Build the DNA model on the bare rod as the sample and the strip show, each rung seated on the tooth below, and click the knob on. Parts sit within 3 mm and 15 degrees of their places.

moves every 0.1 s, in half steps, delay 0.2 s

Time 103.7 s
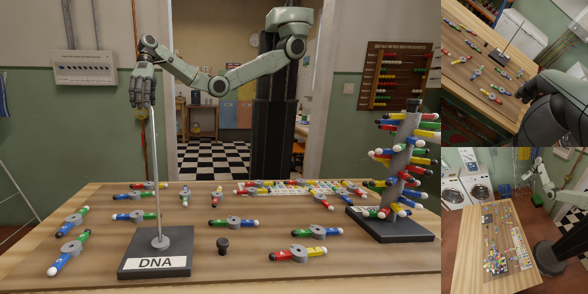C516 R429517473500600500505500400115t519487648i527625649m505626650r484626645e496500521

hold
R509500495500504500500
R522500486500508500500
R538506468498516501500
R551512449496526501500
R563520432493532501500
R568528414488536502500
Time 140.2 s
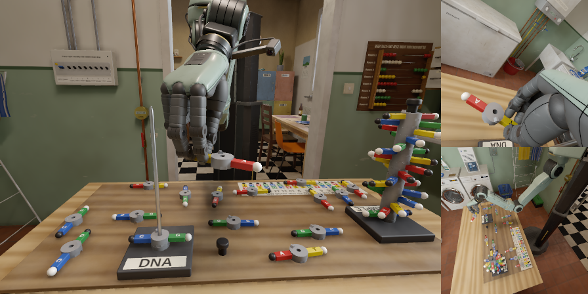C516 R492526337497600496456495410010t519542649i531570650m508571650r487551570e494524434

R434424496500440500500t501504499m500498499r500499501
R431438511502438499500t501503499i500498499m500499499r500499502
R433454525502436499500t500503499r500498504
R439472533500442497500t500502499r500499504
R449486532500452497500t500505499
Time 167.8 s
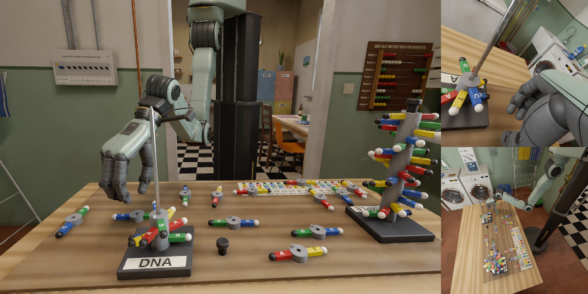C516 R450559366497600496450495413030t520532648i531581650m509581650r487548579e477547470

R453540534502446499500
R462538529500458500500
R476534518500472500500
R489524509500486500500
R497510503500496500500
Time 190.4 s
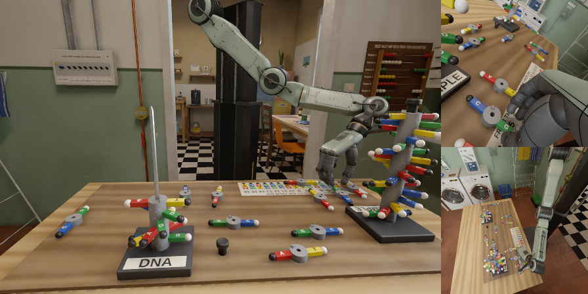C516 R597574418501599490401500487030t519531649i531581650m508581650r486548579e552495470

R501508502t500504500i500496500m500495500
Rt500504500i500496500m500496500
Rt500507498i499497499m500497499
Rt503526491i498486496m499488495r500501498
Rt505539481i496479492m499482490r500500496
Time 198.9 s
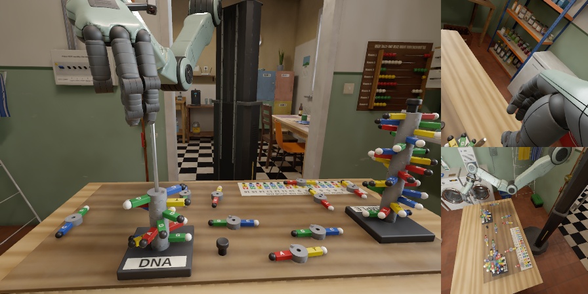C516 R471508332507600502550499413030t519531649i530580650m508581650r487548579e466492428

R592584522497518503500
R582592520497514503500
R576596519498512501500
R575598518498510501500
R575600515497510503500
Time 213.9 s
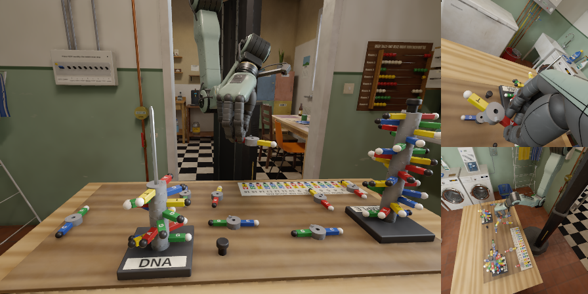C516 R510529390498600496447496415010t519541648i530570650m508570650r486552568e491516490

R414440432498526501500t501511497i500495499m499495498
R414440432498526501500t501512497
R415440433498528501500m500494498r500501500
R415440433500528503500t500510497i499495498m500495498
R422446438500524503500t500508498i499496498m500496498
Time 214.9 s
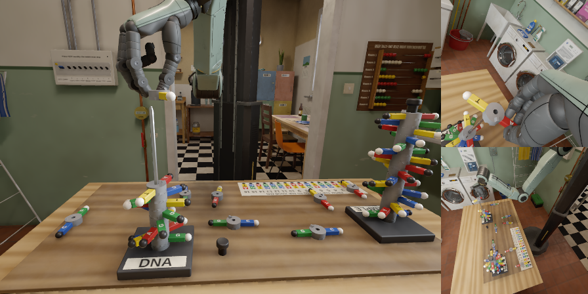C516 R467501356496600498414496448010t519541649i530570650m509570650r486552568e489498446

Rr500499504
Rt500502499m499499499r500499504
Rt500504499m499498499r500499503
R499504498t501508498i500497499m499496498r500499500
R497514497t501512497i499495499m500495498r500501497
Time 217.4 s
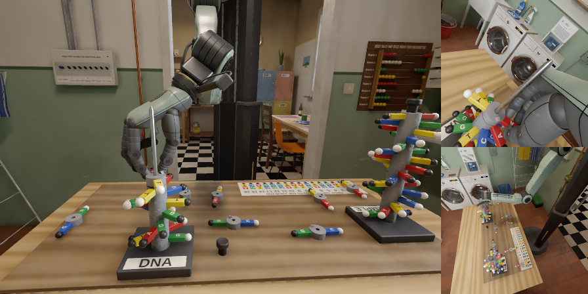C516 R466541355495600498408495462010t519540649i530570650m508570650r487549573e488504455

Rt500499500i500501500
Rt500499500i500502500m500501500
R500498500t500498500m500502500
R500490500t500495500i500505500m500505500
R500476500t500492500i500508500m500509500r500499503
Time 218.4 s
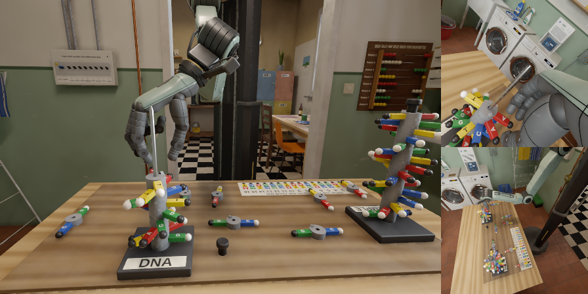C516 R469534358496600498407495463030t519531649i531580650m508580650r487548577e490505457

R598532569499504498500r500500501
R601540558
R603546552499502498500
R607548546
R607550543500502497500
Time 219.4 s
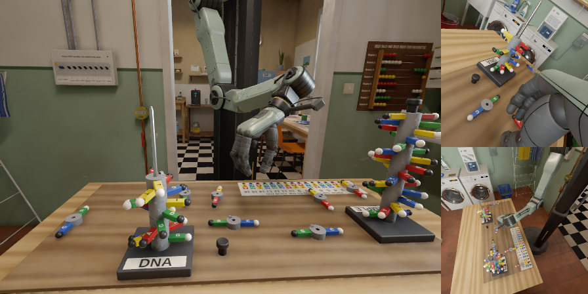C516 R526554390496600492405494469030t520531649i531580650m508581650r487548580e504511477

R610544541499508498500
R611538545499510498500
R609534549497512497500
R601528548497514497500
R589524543500516497500
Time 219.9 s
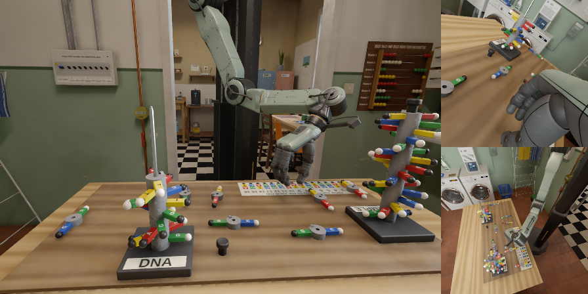C516 R556566402496599490403494476030t520531649i531580650m508581650r487548580e520506474

R567522533500514497500
R542520522500510497500
R520516512500508497500
hold
R500500500
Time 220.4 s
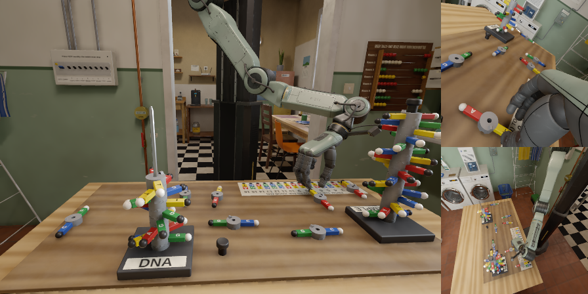C516 R575573411495599489401494489030t520531649i531580650m508581650r487548580e537495471

R500500500
hold
hold
R500516500t500505500i500496500m500495500
R500530500500498500500t500506500i500495500m500494500
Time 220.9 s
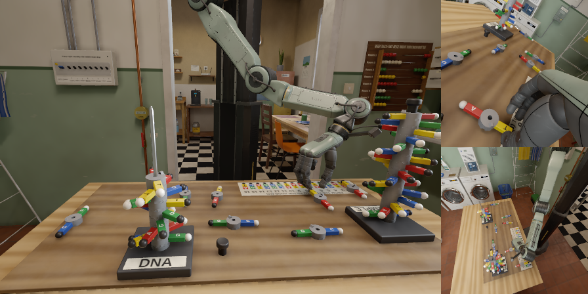C516 R575573412496599489401495490030t520531649i531580650m508581650r487548580e539494470

R500528500t500506500i500495500m500494500
R500518500t500506500i500495500m500494500
R500508500t500505500i500495500
Rt500506498i499497499m500496498
Rt502521493i498490497m499489495r500500497
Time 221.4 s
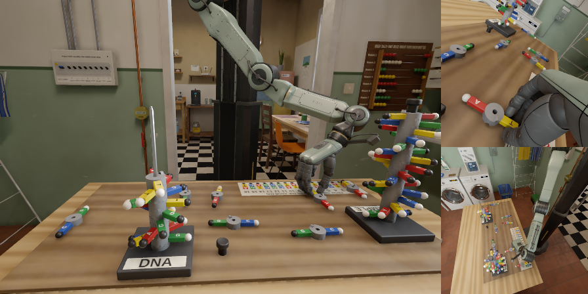C516 R576579411496599489401495489015t520538649i531574650m508573650r487548580e541492469

Rt504533486i497484494m499483492r500500496
Rt503525490i498487495m499487494
Rt502523491i498488496m499489495r500500496
R500496500t501515495i499492498m499492497
R500484500t501513496i499494498m499493497r500500497
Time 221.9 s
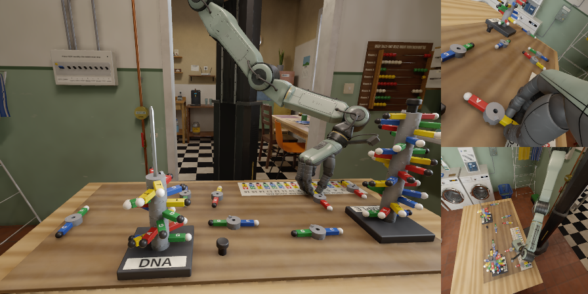C516 R575579411496599489401495489008t520543648i530571649m508570649r487548576e541492468

R497470500500498500500t501511497m500494498r500501497
R487460490500492500500t500509497i499495498m500495498r500501497
R475456482500486500500r500501497
R465454477500482500500r500501497
R450454469498478501500t501511497
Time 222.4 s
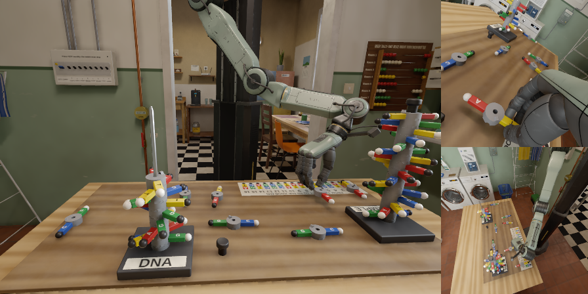C516 R575574411497599489401495486009t520542648i530571649m508570650r487549571e537496471

R437456459498476501500t501514496i499494498m499493497r500501498
R427456454500476503500t501515495i499493498r500502499
R416450450498474501500
R408442449498474501500t501513496
R405436452498476501500
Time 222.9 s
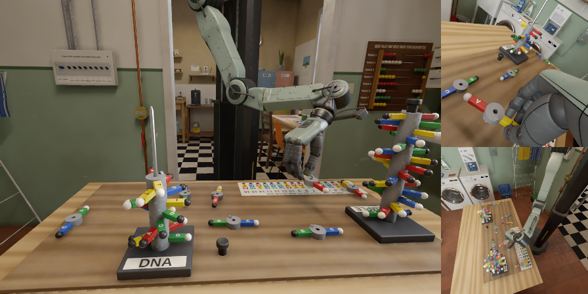C516 R558559400499599489407495464009t520542648i530571650m508570650r487551568e521506475

R403432456498478501500
R403430459498480501500t501512496i499494498m500494497
R401426460498482501500t501511497m500494498
R403426462498482501500
R404428463498484501500
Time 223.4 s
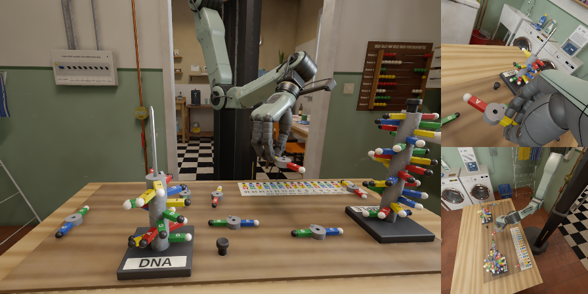C516 R531541387502599489417496444009t520542648i531571650m508570649r487552568e505512479

R404428463498484501500t500511497i499495499
R405428462498484501500t500510497i499496499m499495498
R404428460498486501500t500508498i500496499m499496498
R403432459500486503500t500507498i500497499
R402438455500484503500t500506499m500497499
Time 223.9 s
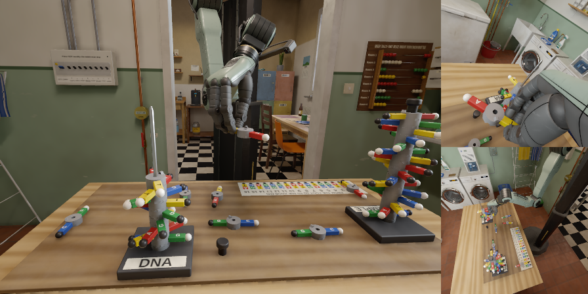C516 R507522377504599489427496432009t519542648i530571650m508570650r487552568e496512475

R399442449498484501500t500505498i500498499r500499500
R400448443498484501500m500498499r500499501
R403458441498486501500t500504499i500499499
R413468443498486501500t500506499i499498500m500497499r500499502
R430480451498488501500t501511497i499496499m500495498
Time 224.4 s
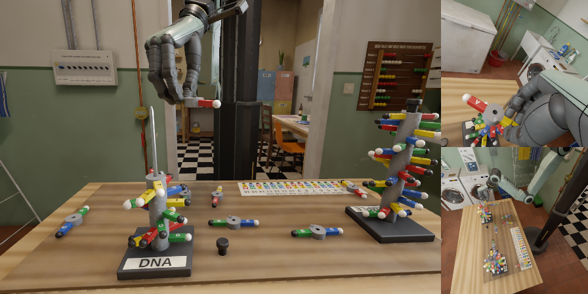C516 R477504362505599490439495421010t519541648i531571650m508570650r487551568e487507460

R452492465497492500500t501516495i499493498m500493497
R472502479499494498500t501513496r500501499
R489502491t500510497i499494498m499494498r500501498
Rt500507499i499496499m499496499
R503502500498500501500t500505499i499497499
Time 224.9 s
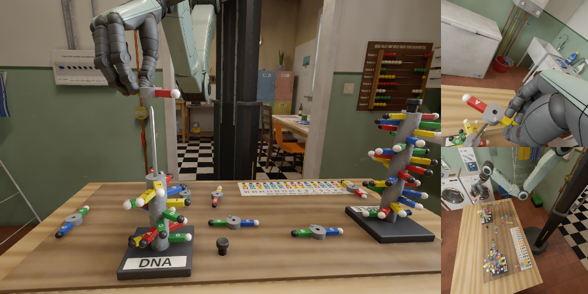C516 R462501352507599491447496415009t519542648i531570650m509570650r487551569e478501450

Rt500504499i500498499m500497499r500500501
R501500502t500504499i500499500m500498499r500499502
R500502500r500499503
R500510500t500503499r500499503
R500518500r500499503
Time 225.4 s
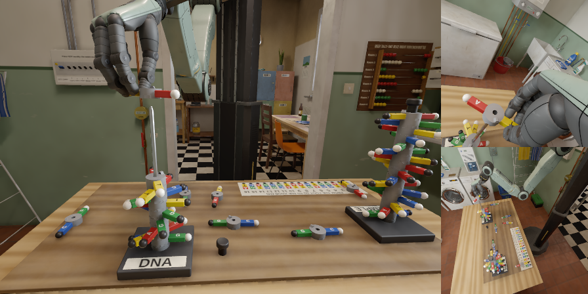C516 R462501352506599490447495415011t519541649i531571650m508570650r487551569e478501451

R500522500t500502499m500499499r500499503
R500524500i500499499r500499503
R500526500m500499500r500499503
R500534500t501505499m500498500
R500548500t501508498i499497499m500496499r500500499
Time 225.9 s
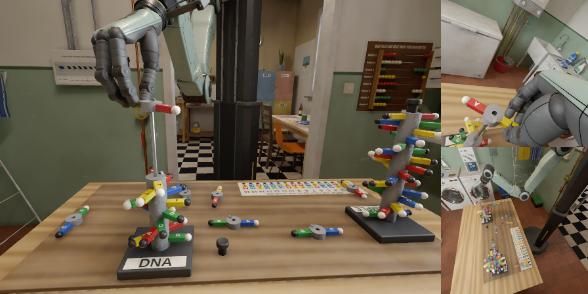C516 R462506351506599490447495415011t519540649i531571650m508570650r487549574e478503453

R500566500t501510498i499496499m500495498r500501497
R500582500500498500500t501509498
R500586500t501508498r500501497
R500576500t501507498m500496498r500501497
R498560501t501506498i500497499r500501497
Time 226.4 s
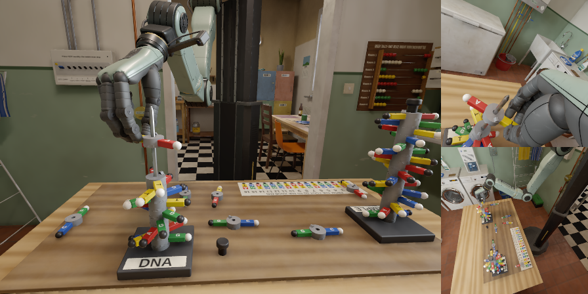C516 R462524351506599491448495415010t519541649i531571650m508570650r487550573e479507460

R500538500t501504499i500498500m500497499
R500524500t500504499m499498499r500500501
R500510500
R500502500500498500500t500503499i500499499r500499503
Rm500498499r500499503
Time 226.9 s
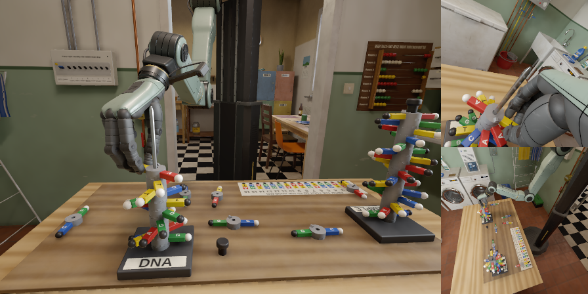C516 R462536351506599490448495415010t519541649i531571650m508570650r487551570e480509466

Rr500499503
Rt500502500i500499500m500499500r500500501
R500498500t500501500i500500501m500499500r500500499
Rt500499500m500501500r500501498
R500498500i500501500
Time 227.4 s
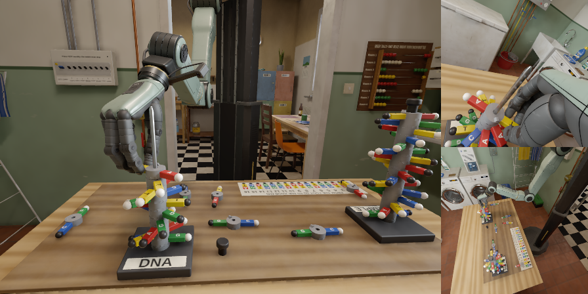C516 R462536351506599490448495414011t519540649i531571650m508570650r487550574e480509466

Rt500499500m500501500
Rt500499500i500502500m500502500
R500494500t500496500i500504500m500504500
R500478500t500493500i500507500m500508500r500499503
R501464510t500493500i500507500m500508500r500498505
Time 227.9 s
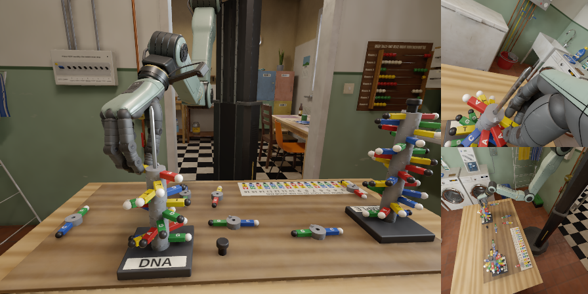C516 R462536351506599490448495414015t519539649i531573650m508572650r487550572e480509466

R505456537501496502500r500499506
R518462565503490503500r500499505
R545486585501484504500
R570516590502478506500
R588542570504474505500
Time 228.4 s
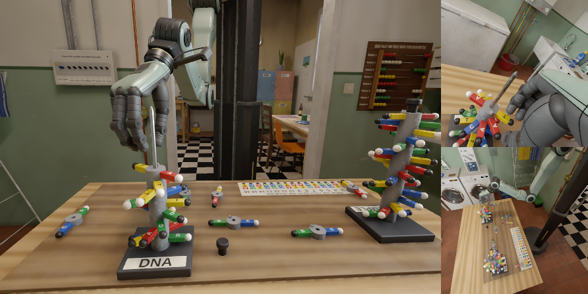C516 R465527361505599491453494412030t519531649i531580650m508581650r487549579e480511469

R595562545504470505500
R592584525503470503500
R580598508503470503500
R564608493503472503500
R550612484501474502500
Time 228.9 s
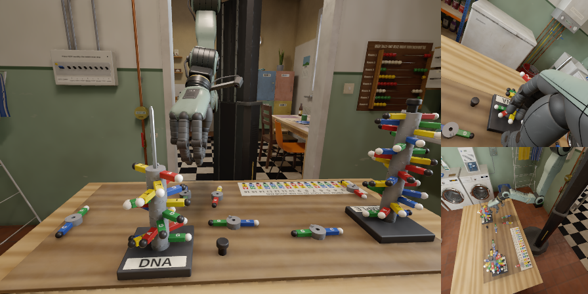C516 R489543376502600494477494403030t519531649i531580650m508581650r487548579e485516490

R532606479500476503500
R520588478498482501500
R510564484500488500500
R504540492
R500518497497498500500
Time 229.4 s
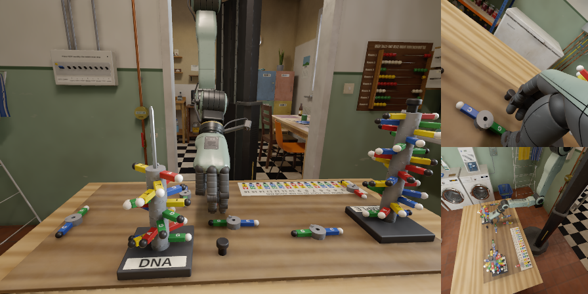C516 R499570371500600496499496400030t519531649i531580650m508581650r487548579e486516490

hold
hold
hold
R500518500t501504500i499496500m500497500
R500532500t501507500i499493500m500494500
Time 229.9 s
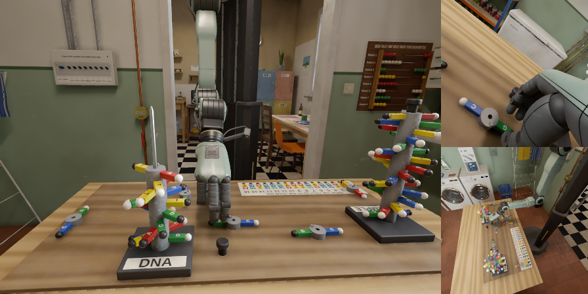C516 R499573370500600495501495400030t519531649i531580650m508581650r487548579e486516489

R500528500
R500518500t500505500i500493500m500494500
Rt500505500m500494500
R498502501t500505499i500496499m500497499
Rt501518494i499490496m500491496r500500498
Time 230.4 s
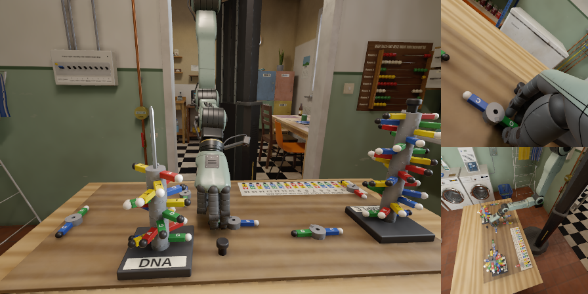C516 R499579370500600495501495400016t520538649i530572651m508574650r487548579e486516489

Rt501516495i499492497r500500496
hold
Rt502516495i498491497m499492497r500500496
R500498500t502515495i498492497m499493497r500500497
R500484500t502514495r500500497
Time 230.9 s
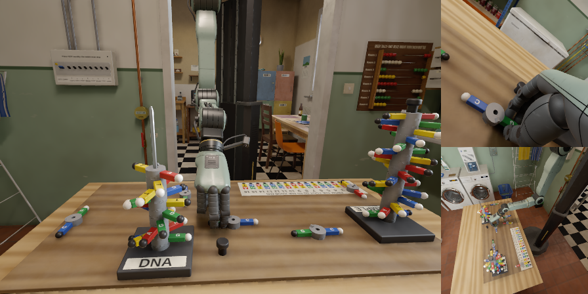C516 R499579370500600495501495400009t520542648i531570650m509571649r487548576e486516489

R498462501t501512496i499493498m500494498r500501497
R495434509500502500500m500495498r500501497
R489410517r500501497
R474392525r500501497
R459384526t501511497i499494498
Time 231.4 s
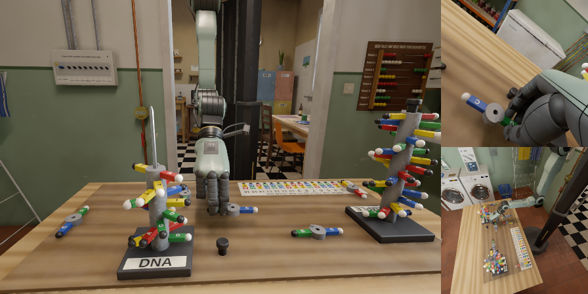C516 R499571371500600495500495400009t520542648i531570650m508571650r487549571e486516490

R443386516t501510497r500501498
R430388501m499496498r500502499
R423392486t501509497i499495498
R418396475503498500500
R418400465
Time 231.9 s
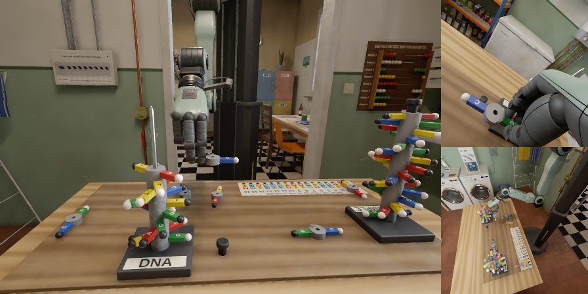C516 R484537376500600494500494400009t520542648i531569650m508571649r487551567e484516490

R423400455501498502500t502513496i499493498m500495498
R431404440501496502500t502517495i498492497m500493497
R444412427500496500500t502518494i498491497m500492497
R466428416500496500500
R486448418500494500500t502516495
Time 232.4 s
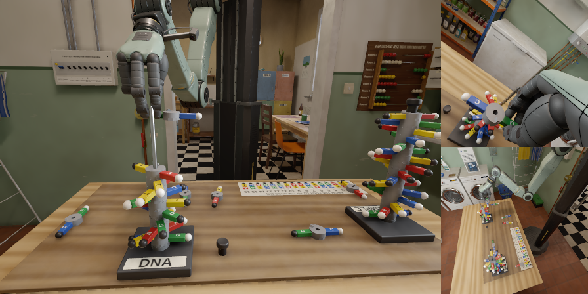C516 R465512365500600495502495400009t520542648i531569650m508571649r487552567e475508465

R498472436
R504490458498498501500t502514495i499492497m499494497
R502498480t502513496m499495498
R502500496t502512497i499493498
Rm500495498
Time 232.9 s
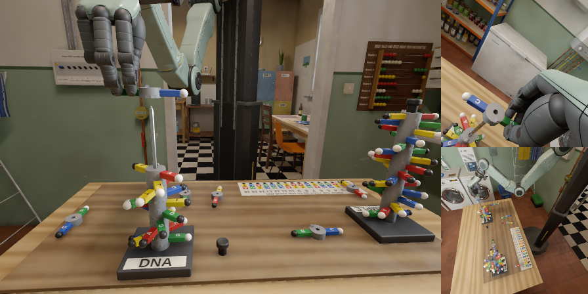C516 R461500345500600496506496400009t520542648i530569650m508570649r487552567e470496445

Rt502513496
R500502500t501511497i499494498
R500510500t501509497i499495498m500497499
R500520503t501507498m500498499
R500526503t501506498i500496498
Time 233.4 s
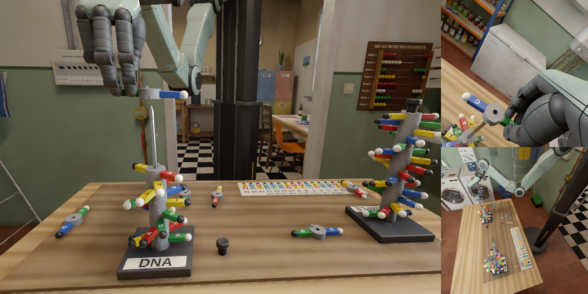C516 R461501345500600495506495400009t520542648i531570650m508570649r487552567e470496445

R500528500t501507498
R500532500t501509498i499495499m500496499
R500538500t501513496i498493498m500495498
R501560502t502515495i498492497m499493497
R500582503t501514496i499492498
